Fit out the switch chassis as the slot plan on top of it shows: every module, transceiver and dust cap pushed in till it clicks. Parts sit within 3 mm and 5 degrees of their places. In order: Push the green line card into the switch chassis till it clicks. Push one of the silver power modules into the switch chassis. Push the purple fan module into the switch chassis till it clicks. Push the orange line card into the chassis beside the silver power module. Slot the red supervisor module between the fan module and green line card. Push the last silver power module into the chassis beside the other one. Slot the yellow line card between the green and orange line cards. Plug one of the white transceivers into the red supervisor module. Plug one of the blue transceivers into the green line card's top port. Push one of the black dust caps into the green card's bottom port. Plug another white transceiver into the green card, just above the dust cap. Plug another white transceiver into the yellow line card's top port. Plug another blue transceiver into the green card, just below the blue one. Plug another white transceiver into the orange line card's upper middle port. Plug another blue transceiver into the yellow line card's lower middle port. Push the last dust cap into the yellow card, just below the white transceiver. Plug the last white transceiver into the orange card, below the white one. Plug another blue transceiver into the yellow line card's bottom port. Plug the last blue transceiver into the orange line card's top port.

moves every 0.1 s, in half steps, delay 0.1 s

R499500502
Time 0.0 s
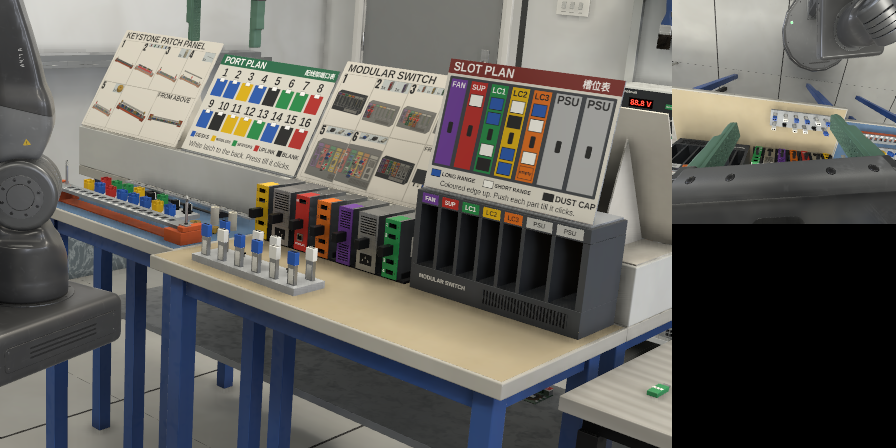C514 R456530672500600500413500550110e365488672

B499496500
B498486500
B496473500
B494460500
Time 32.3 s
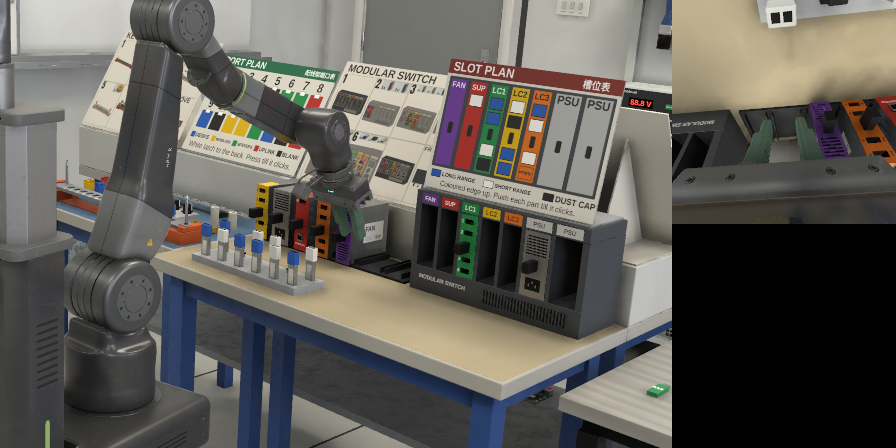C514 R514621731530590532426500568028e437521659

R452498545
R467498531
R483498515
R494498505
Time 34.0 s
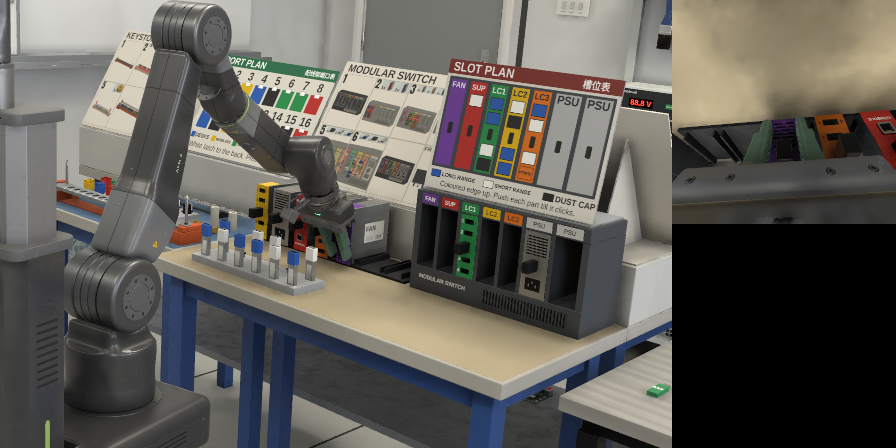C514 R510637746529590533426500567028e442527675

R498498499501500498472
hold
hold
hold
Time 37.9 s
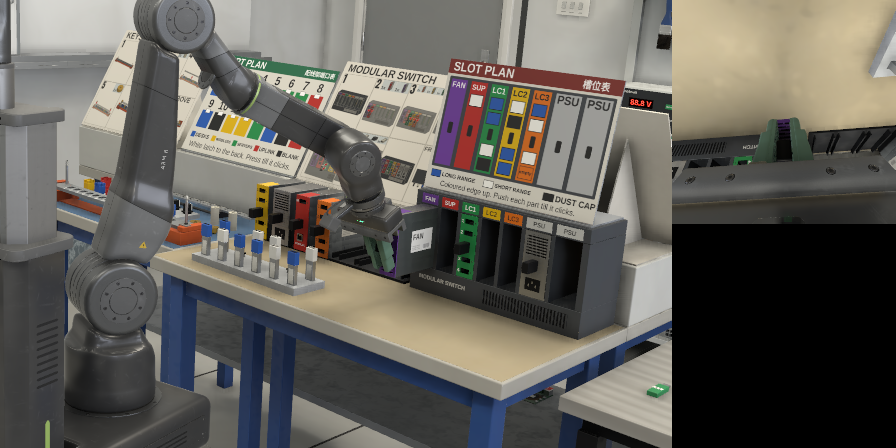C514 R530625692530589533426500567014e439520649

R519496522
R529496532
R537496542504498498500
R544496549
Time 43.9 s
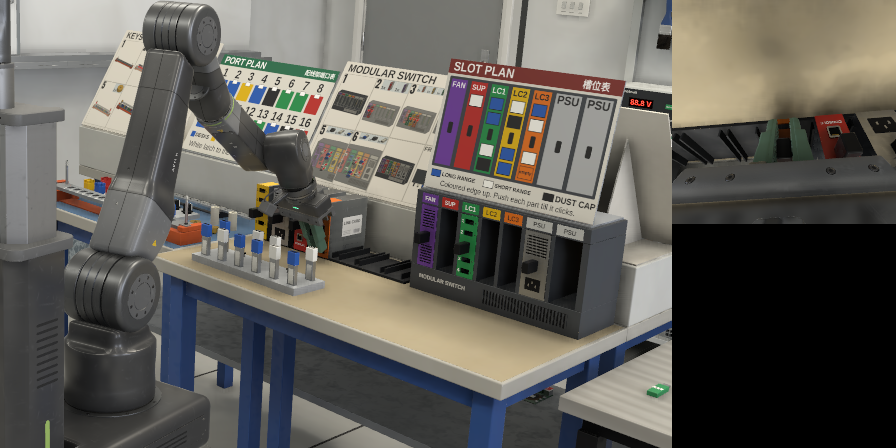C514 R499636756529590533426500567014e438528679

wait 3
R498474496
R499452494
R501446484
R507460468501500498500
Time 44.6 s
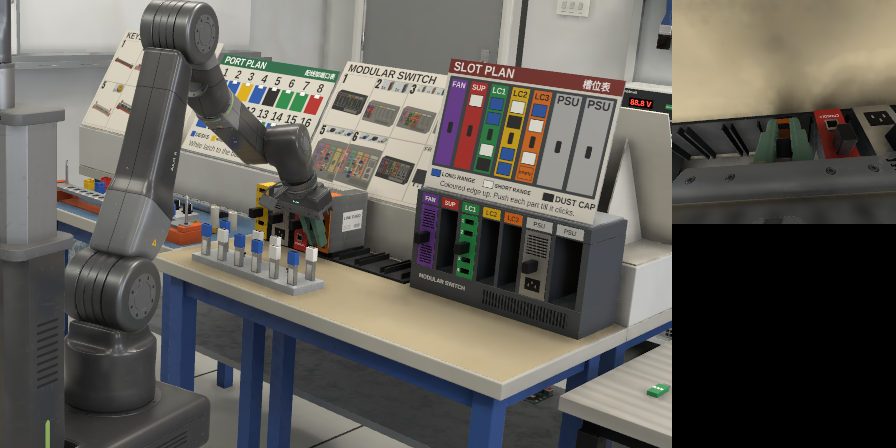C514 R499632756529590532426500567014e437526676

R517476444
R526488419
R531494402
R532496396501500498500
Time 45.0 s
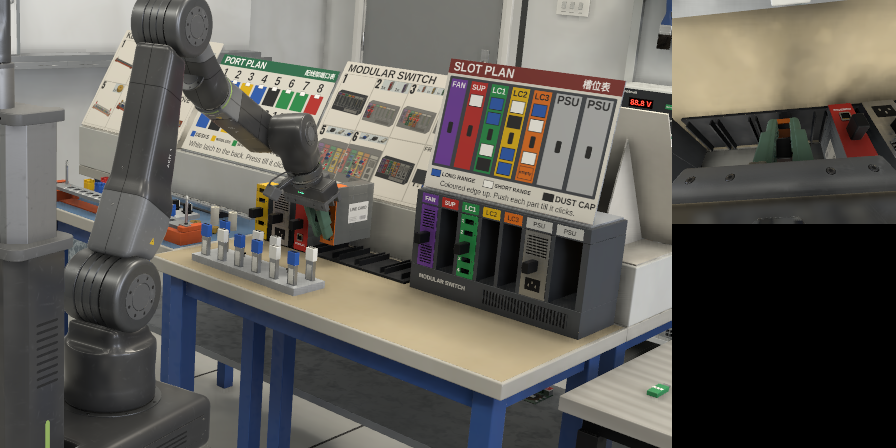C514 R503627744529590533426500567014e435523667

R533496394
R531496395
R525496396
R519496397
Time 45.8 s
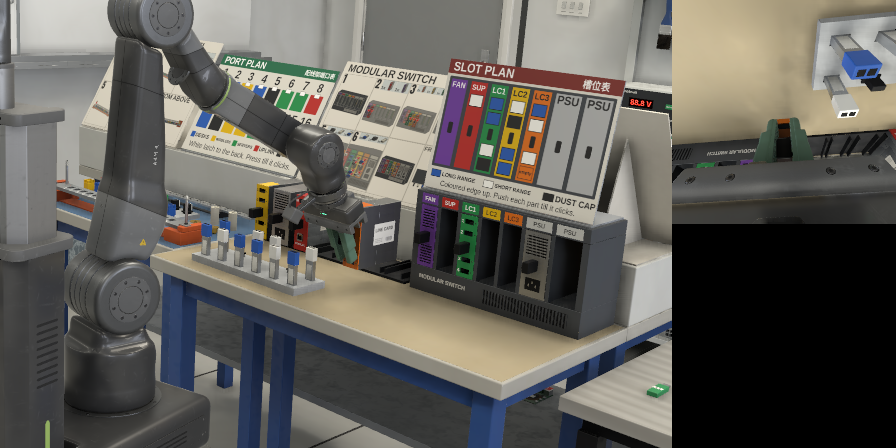C514 R513626700529590533426499567014e430519646

R537496407
R553496415
R569496421
R578496425
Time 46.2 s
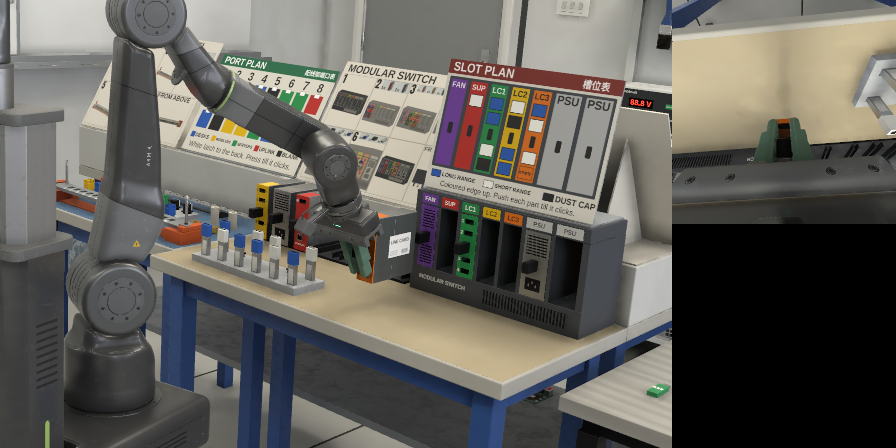C514 R521626680529590533426499567014e430518643

R584496427
R585496429
R581496432
R577496437
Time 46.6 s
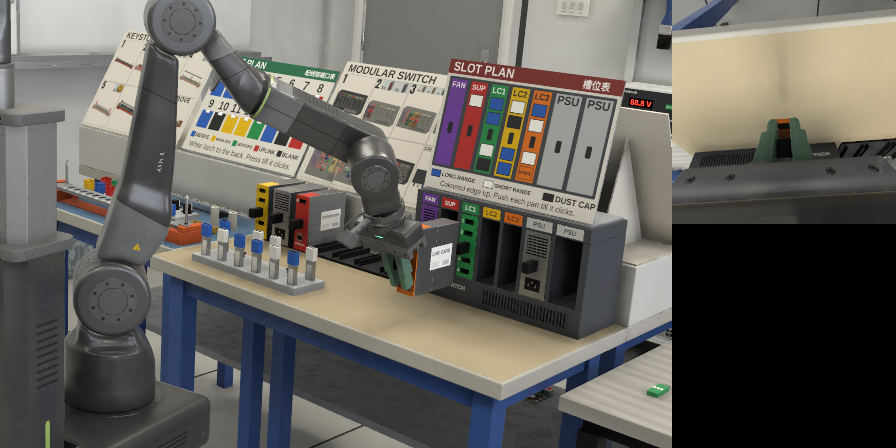C514 R538625664529590533426499567014e443521643

R576496460
R571496485
R555496508
R535496516
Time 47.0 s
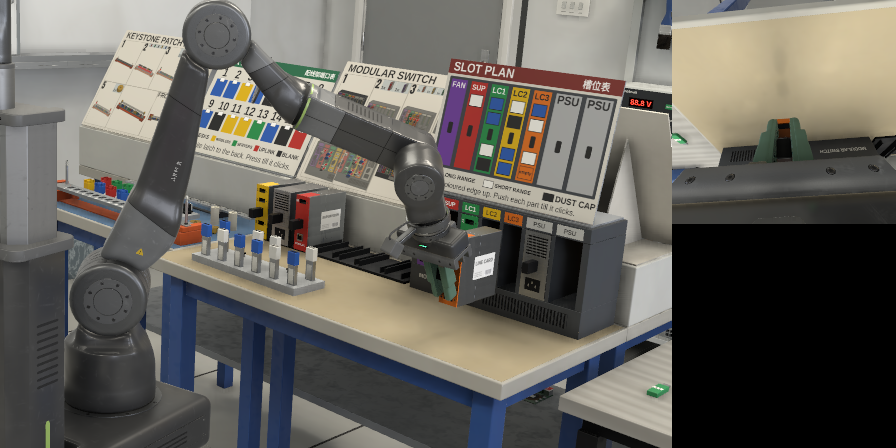C514 R555625655529590533426499567014e457525642

R514496515502500497500
R503496507
hold
hold
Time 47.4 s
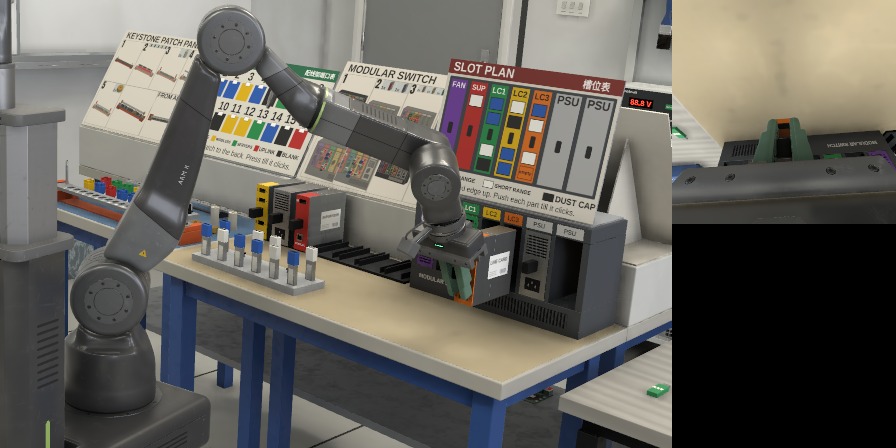C514 R559625658529590533426500567014e461526643

R503498507
R508498513
R511498515
R511496515
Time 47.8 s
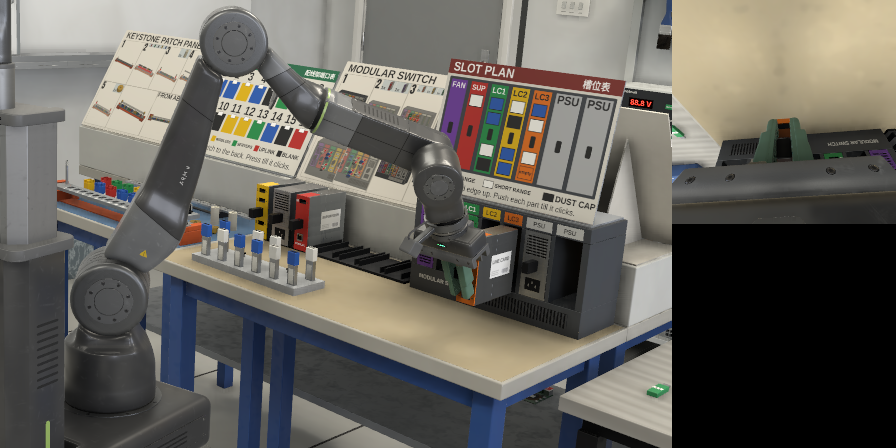C514 R561625660529590533426500567014e462527644

R513496516
R515496517
R516496518
R519496522
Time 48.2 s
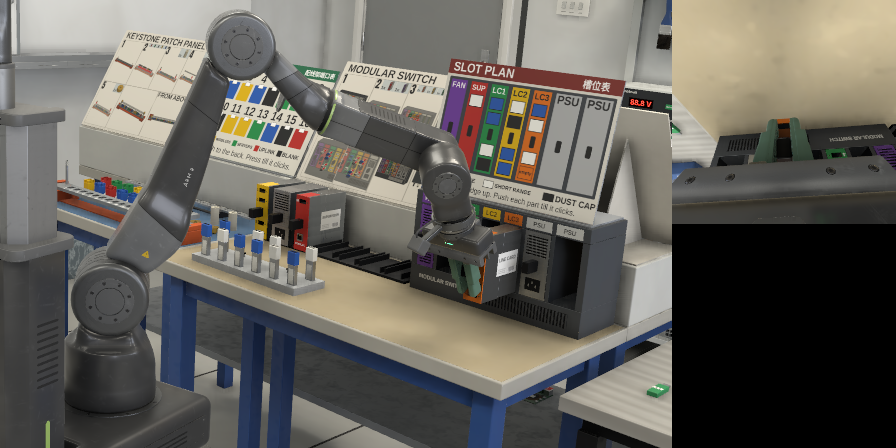C514 R564625663529590533426500567014e464528645

R526496532
R535496541
R543496551
R546496553502500497500
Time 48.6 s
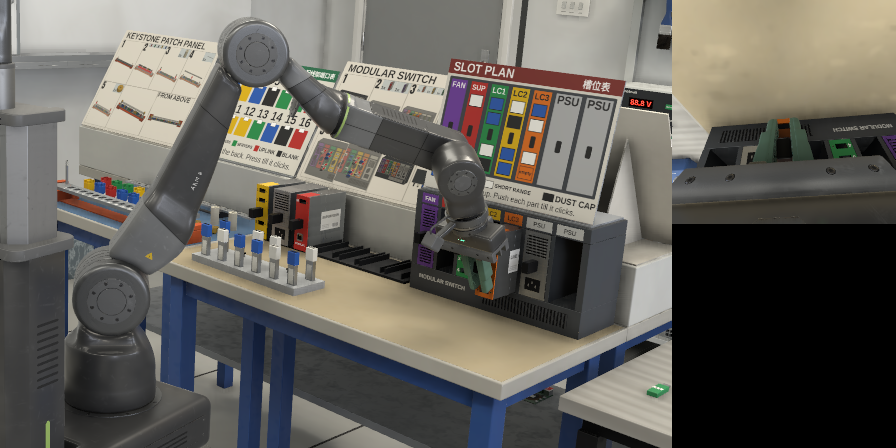C514 R571625671529590533426500567014e469531648

R542496548
R536496539
R524496529
R514496519
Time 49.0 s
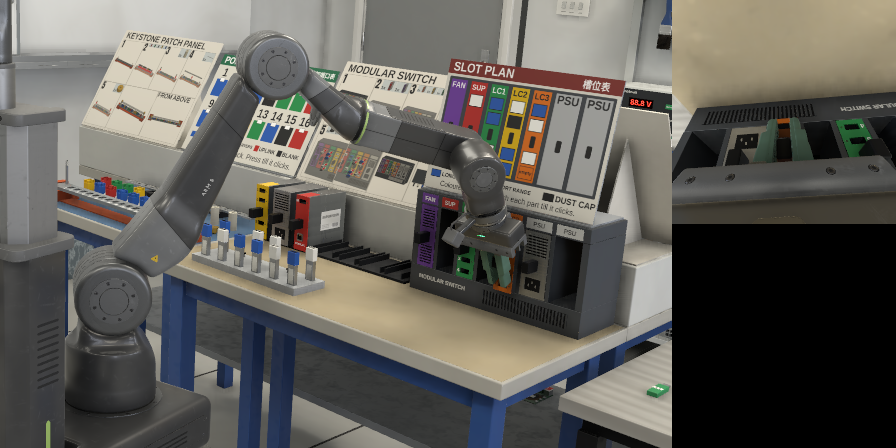C514 R580625680530590533426500567014e476535653

R510494514
R509496511
R508496510
hold
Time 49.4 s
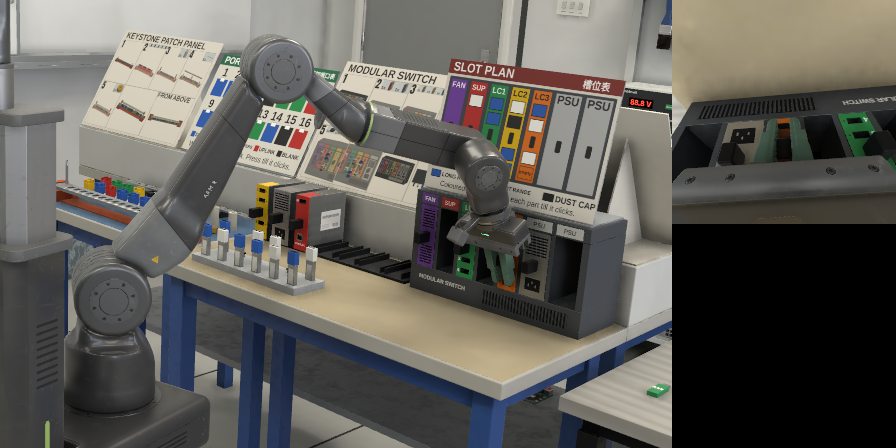C514 R581625682530590533426500567014e478537654

hold
R502496504
R500498500500500500514
hold
hold
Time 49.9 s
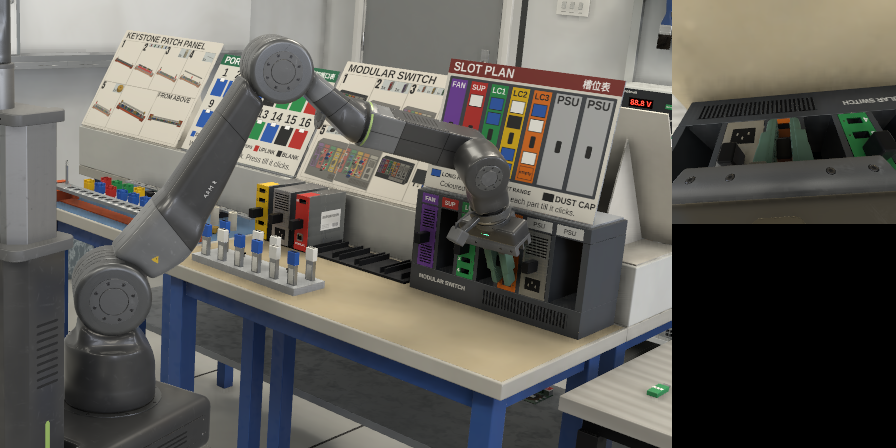C514 R581625682530590533426500567014e478537654

hold
hold
hold
R496498499
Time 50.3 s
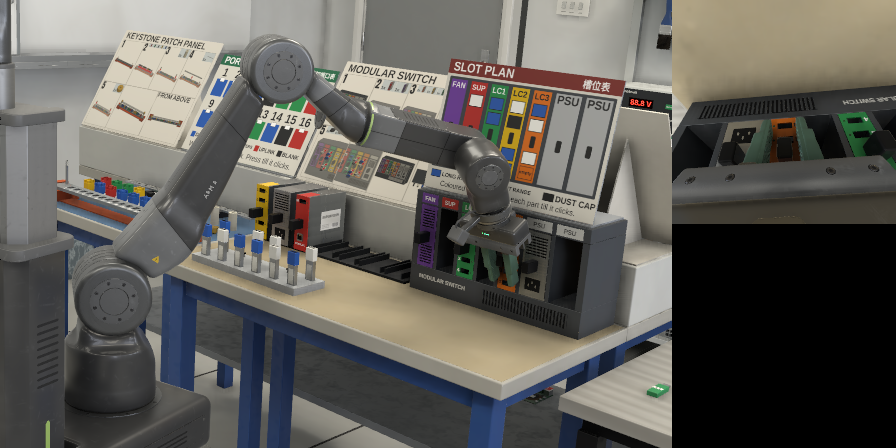C514 R582625682530590533426500567028e478537654

R482496483
R463494465
R447490457
R439490465
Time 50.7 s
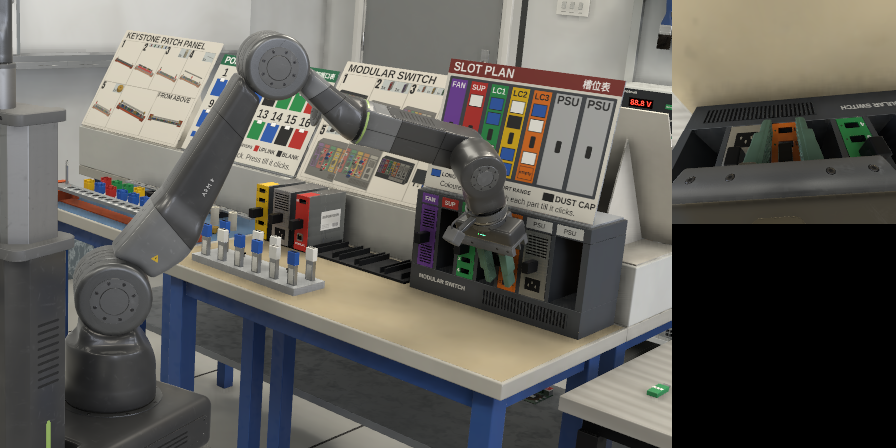C514 R578625679530590533426500567028e475535652

R436492495
R435496528
R430496556
R425496570
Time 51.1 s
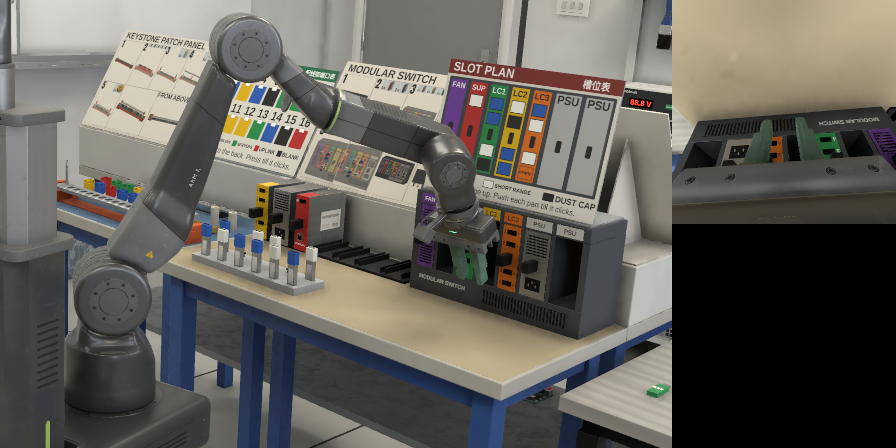C514 R565624677530589533426500567028e465529650

R422496575
R422496575
R424496576
R424496576
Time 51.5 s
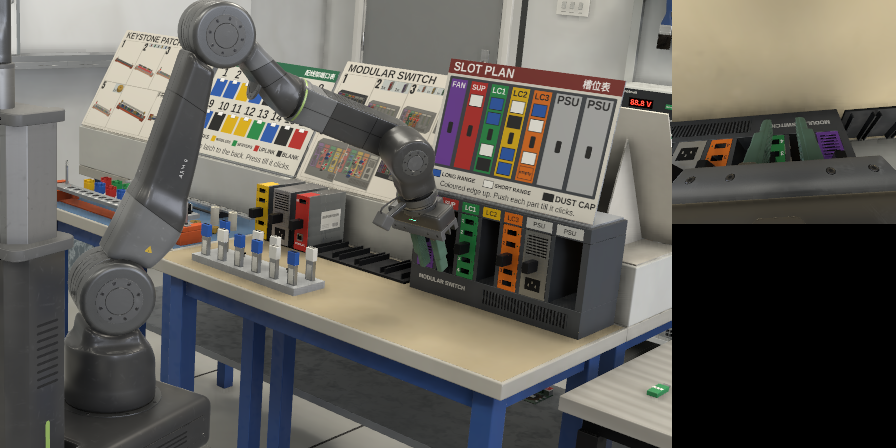C514 R549623693530590533426500567028e453525654

R424496576
R422496575
R422496575
R425496575
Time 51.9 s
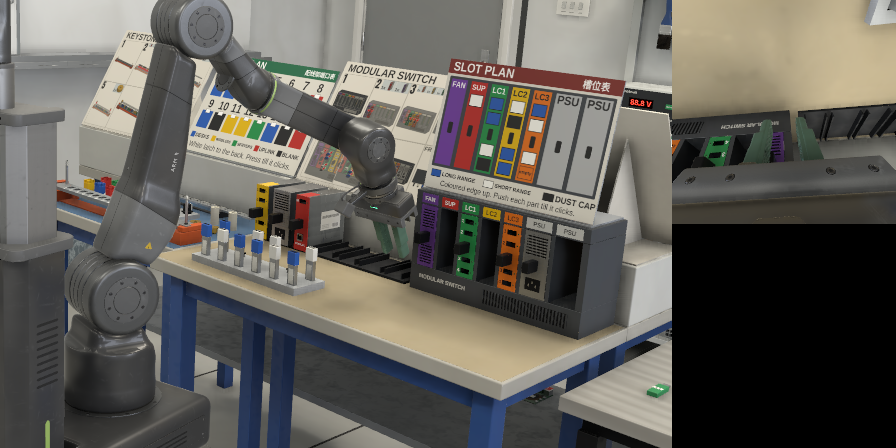C514 R533623709530590533426500567028e444522656

R425498575
R424496576
R422496575
R425496575
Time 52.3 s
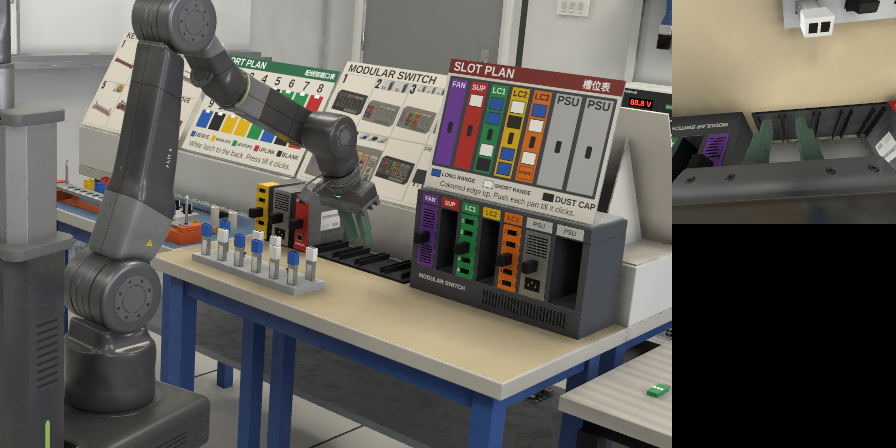C514 R517622725530590532426500567028e437521658

R425498575
R425498575
R423496573
R426496573
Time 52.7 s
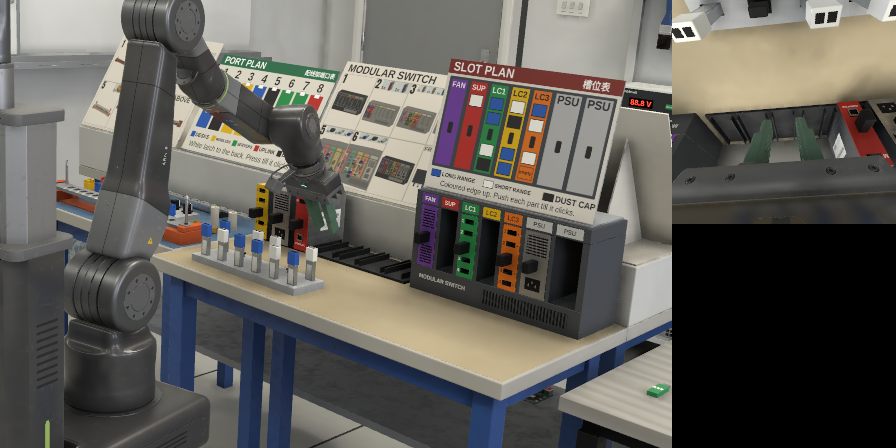C514 R501622742530590532426500567028e432521662

R432496567
R442498557
R456498543
R471498529
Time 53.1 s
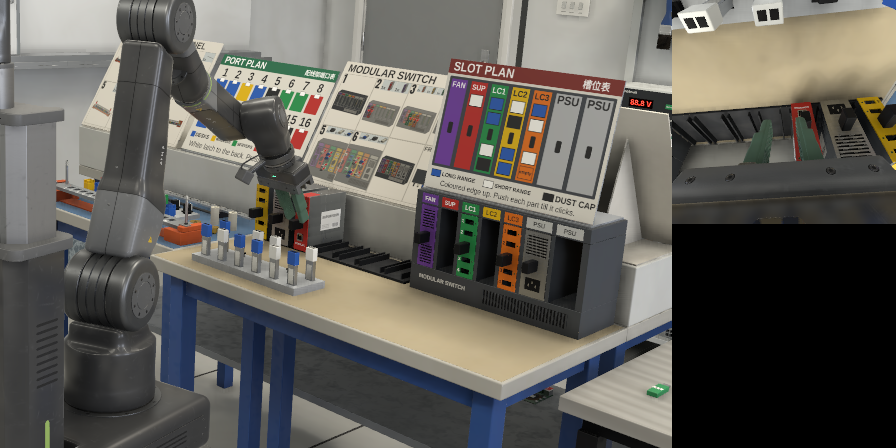C514 R487621756530590532426500567028e429523668

R485498514
hold
hold
hold
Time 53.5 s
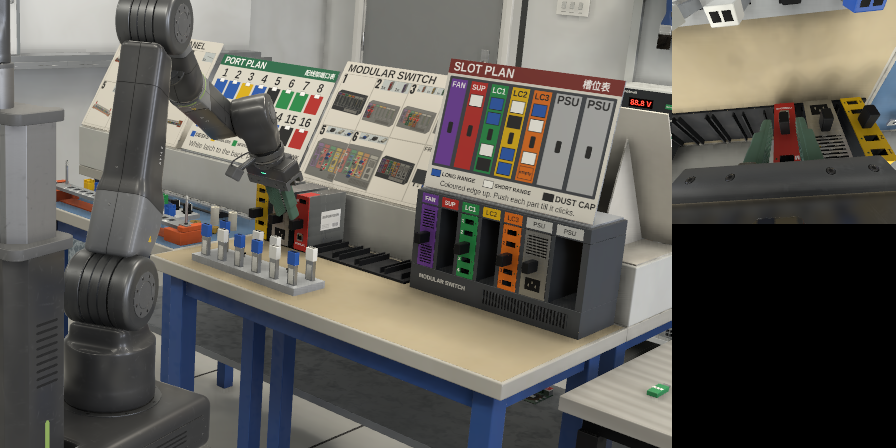C514 R483621760530590533426500567028e428523670

hold
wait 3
R505518503
R510538510
R514552515
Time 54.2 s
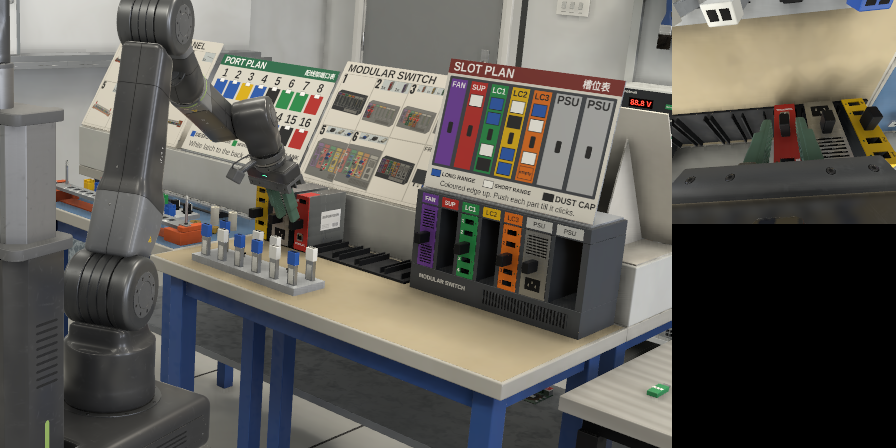C514 R483624761530590533426500567028e429523671

R516554516
R515546513
R514534512
R509520511
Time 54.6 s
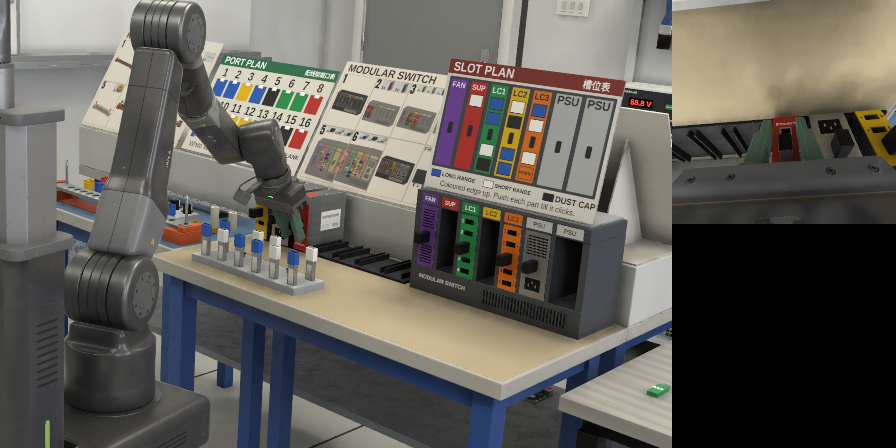C514 R487634764530590533426500567028e432527679

R508510510
R507502505
R503500499
hold
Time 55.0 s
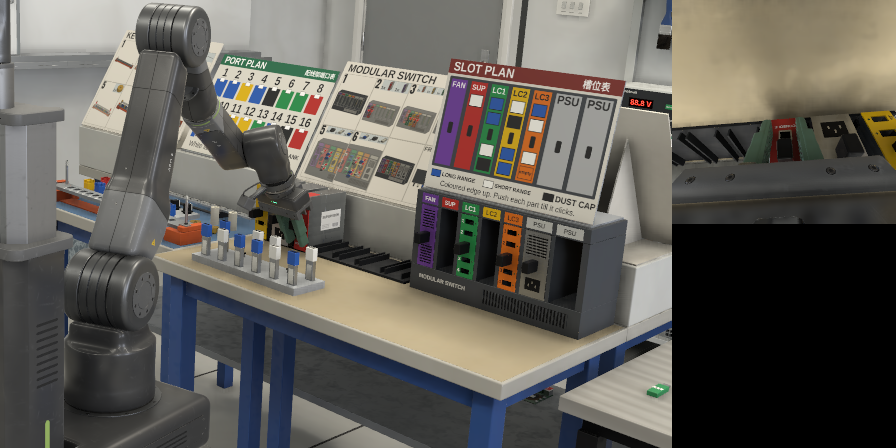C514 R488637766530590533426500567028e434529683

R498498499500500500472
hold
hold
hold
hold
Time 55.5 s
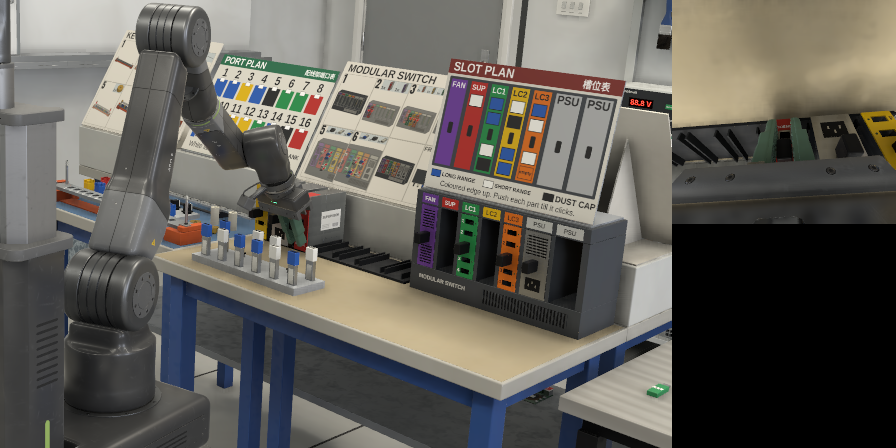C514 R488637766530590533426500567014e434529683

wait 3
R499474497
R499452494
R504446483
R514458466
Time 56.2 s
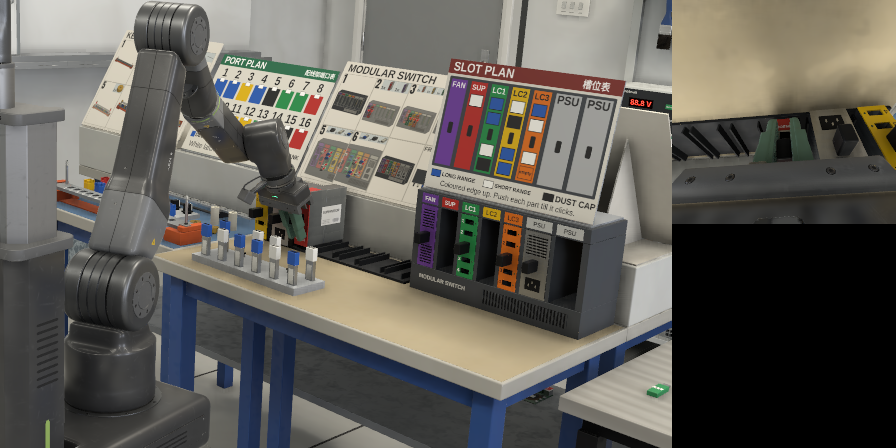C514 R488632766529590532426500567014e433528680

R526476440
R536490418
R543494406
R547494399
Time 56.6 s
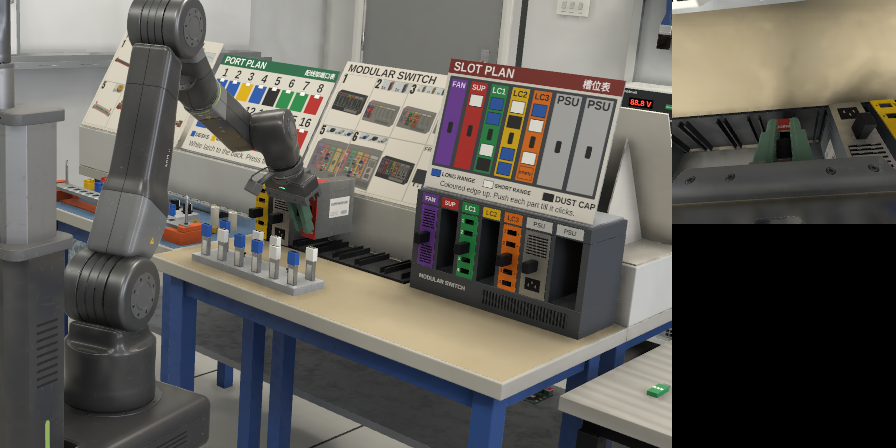C514 R493627754529590532426500567014e433524671

R549496396
R549496396
R547494396
R543494398
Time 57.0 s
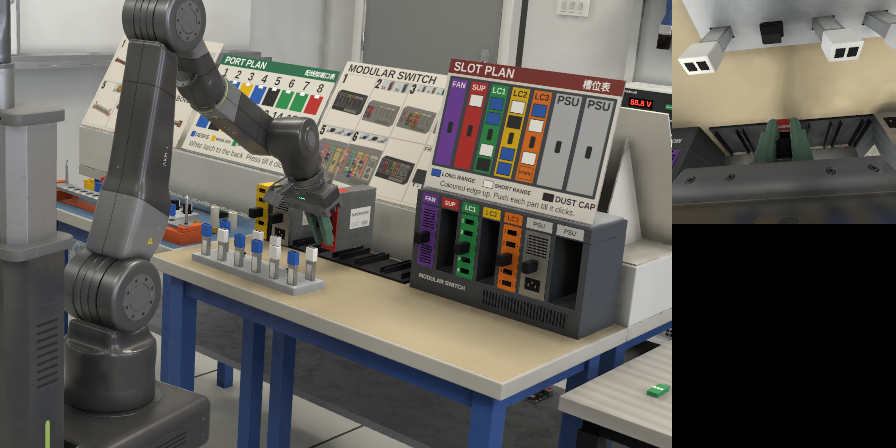C514 R504627732529590533426499567014e433521660

R536496398
R529496397
R521494395
R513496395
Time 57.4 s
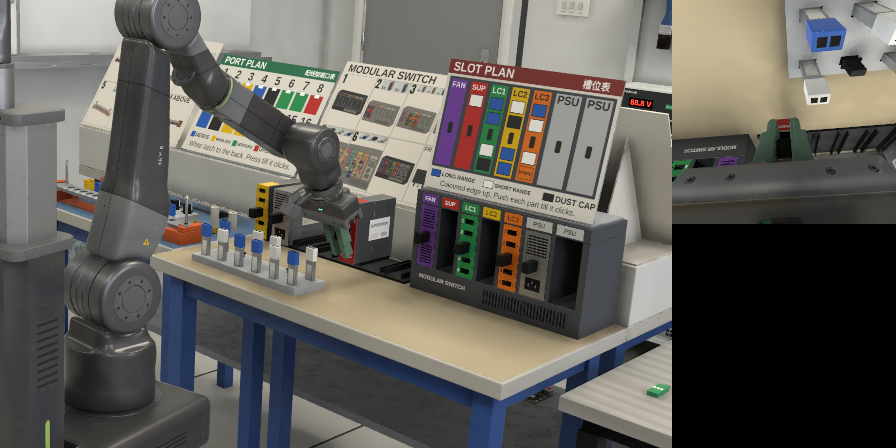C514 R512626711529590533426500567014e432519650

R513496395
R523494399
R539494411
R556494425
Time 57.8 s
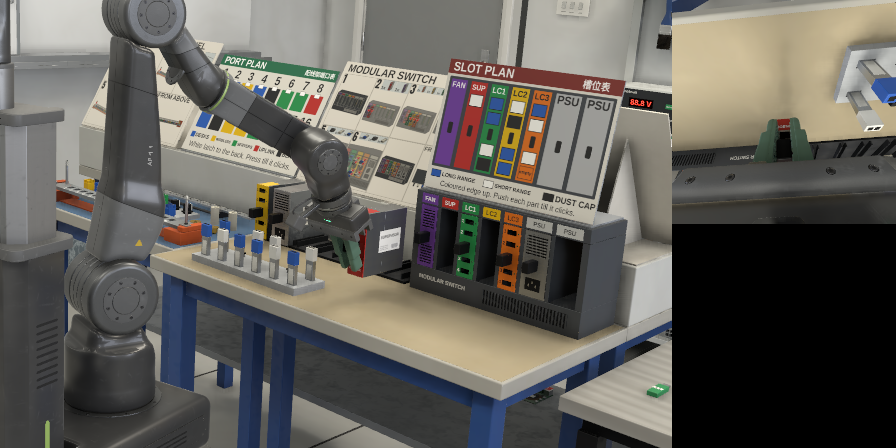C514 R516626689529590533426500567014e428518643

R570496454
R575496483
R559496509
R538496519502500497500
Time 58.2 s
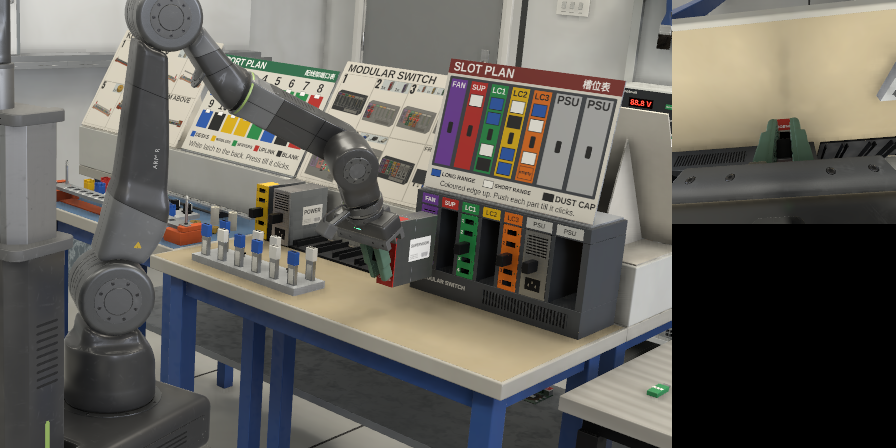C514 R530625678529590532426500567014e437519645

R516496516
hold
hold
hold
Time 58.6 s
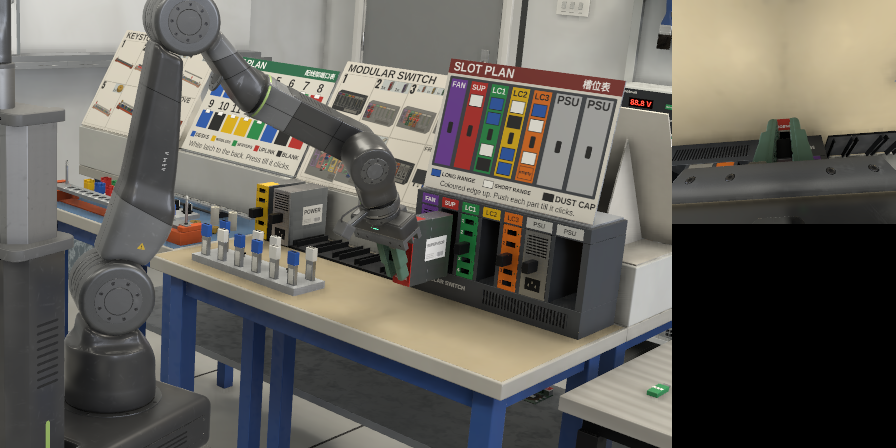C514 R535626681529590533426500567014e442521647

hold
hold
R496496502
hold
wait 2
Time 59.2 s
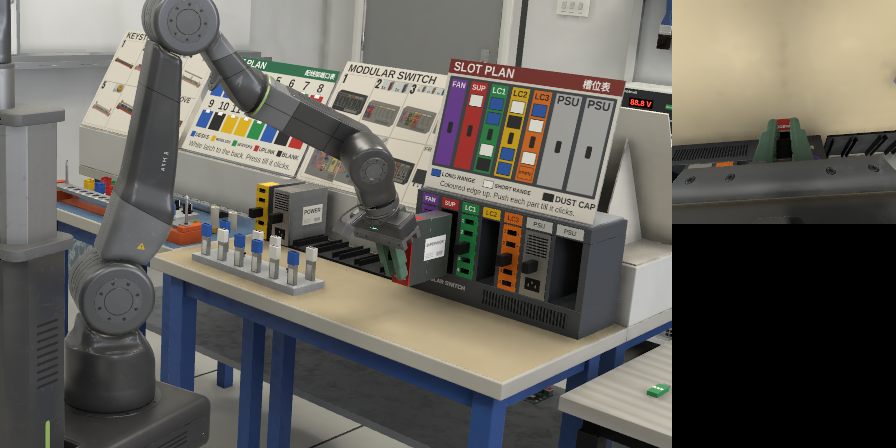C514 R534625681530590533426500567014e441520647

R505494506
R511494512502500497500
R511496515
R511498515
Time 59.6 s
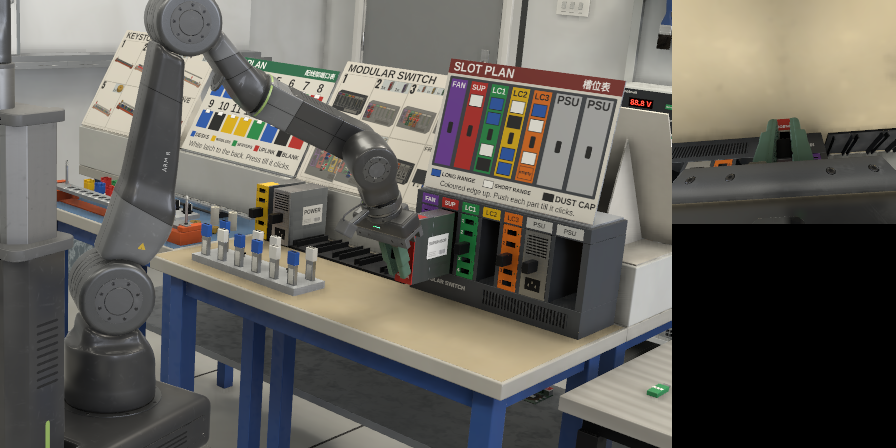C514 R536625682530589533426500567014e442521647

R513498516
R515496517
R515496520
R519496522
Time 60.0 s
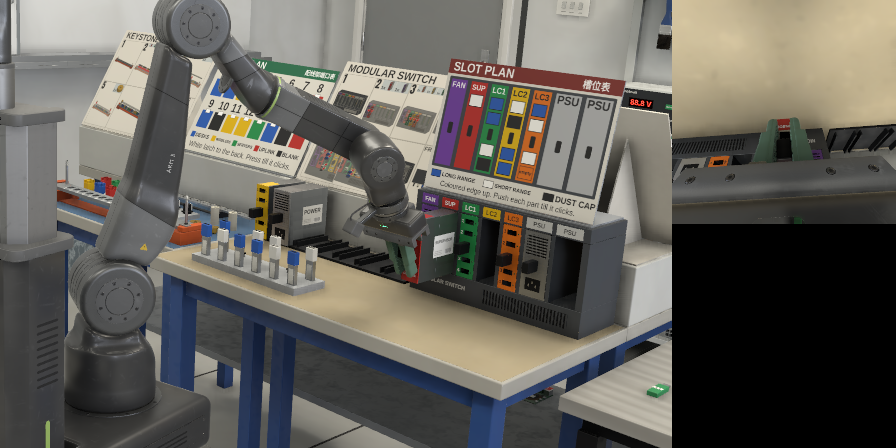C514 R539625686530590533426500567014e445522649

R526496532
R537496542
R544496552
R546496553
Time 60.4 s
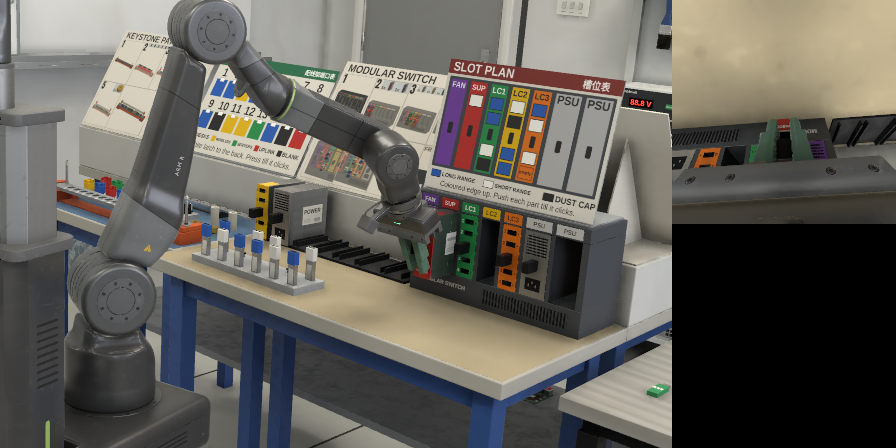C514 R546625694530590533426500567014e451524653

R541496547
R532496539
R524494526
R515494517
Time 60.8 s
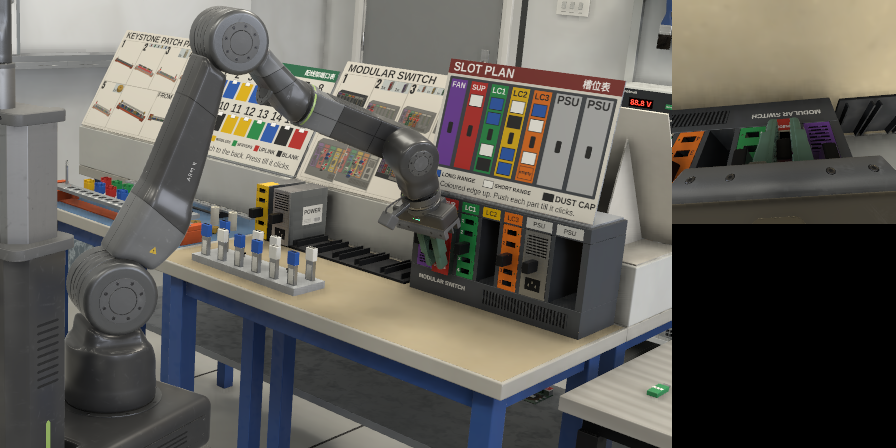C514 R555625703530590533426500567014e459528659

R510496514
R508494513
hold
R506494509
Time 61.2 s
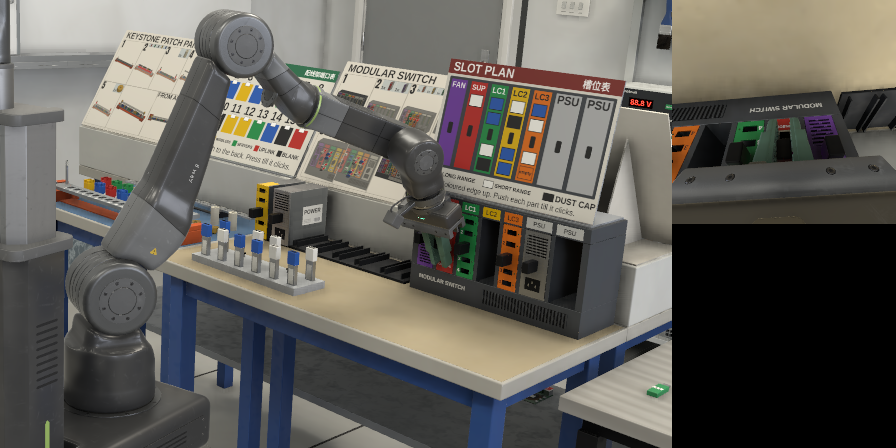C514 R556625705530589533426500567014e461529661

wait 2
R504494505
R501496503500500500515
R499496502500500500514
hold
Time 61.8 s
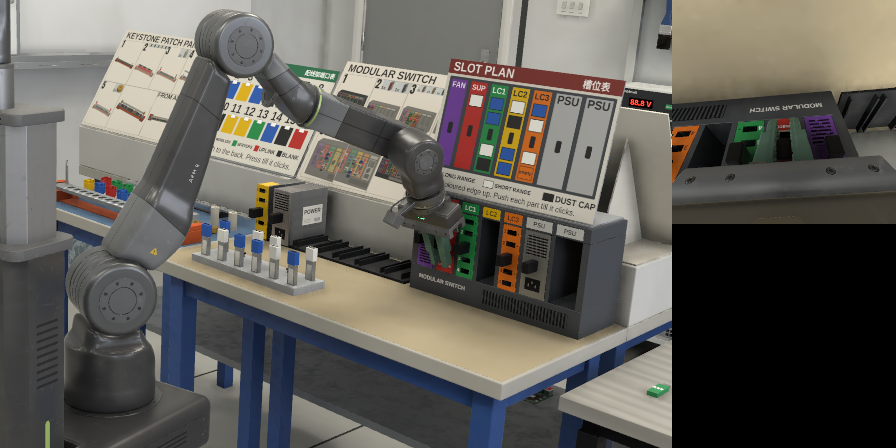C514 R556625705530590533426500567014e461529661

hold
R496500499
R482498483
R463496462
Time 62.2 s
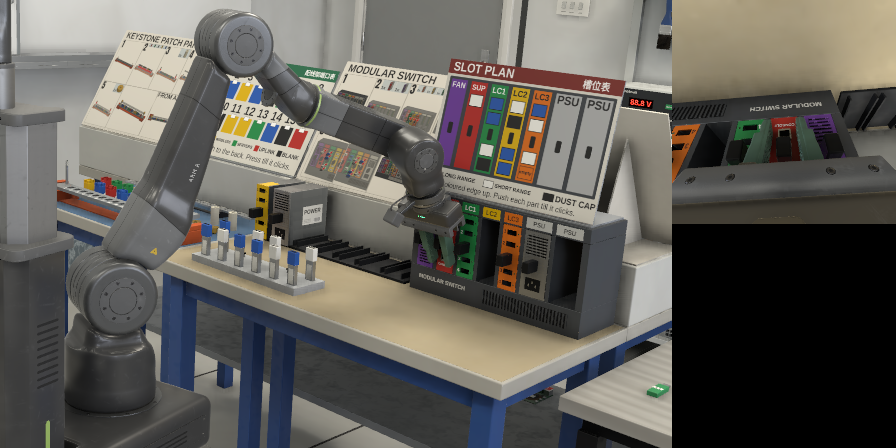C514 R556625705530590533426500567028e461529660

R446490456
R436490466
R434494501
R432496536
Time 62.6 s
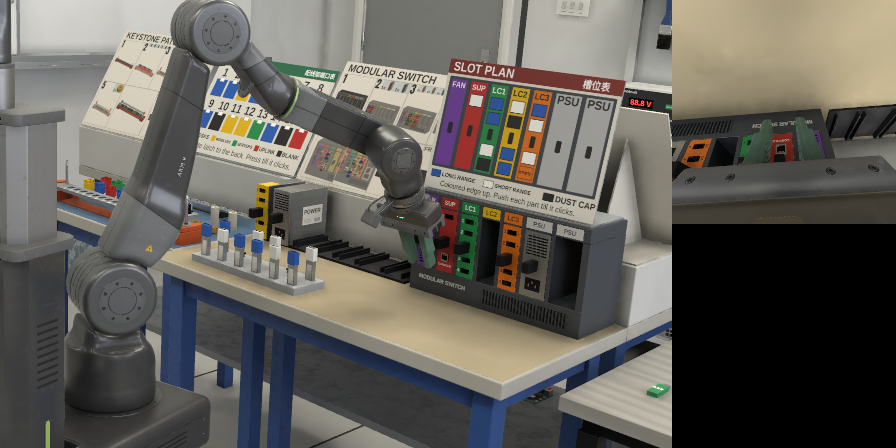C514 R545624697530589533426500567028e452524655

R429496561
R423496573
R421496580
R420496578
